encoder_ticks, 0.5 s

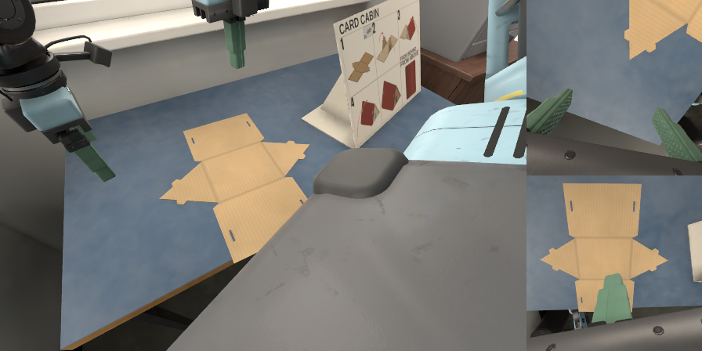R joints 1 136 38 96 127 -83 40, 510 -331 242, 0 0 -100, -15 -99 0, 0. L joints 133 -5 -87 54 97 -98 -38, 580 -55 158, 0 1 -100, -99 14 0, 104. Torso joints 315. Base. Camera 194 -56 428, 42 -45 -79, -74 -67 0
2057,3598,2482,3138,3498,1102,2498,0,3559,1989,1054,2666,3148,936,1618,104,315,0,0,2048

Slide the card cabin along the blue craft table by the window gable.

2057,3597,2482,3137,3497,1102,2496,0,3559,1986,1054,2662,3147,935,1616,104,315,-15,49,1905
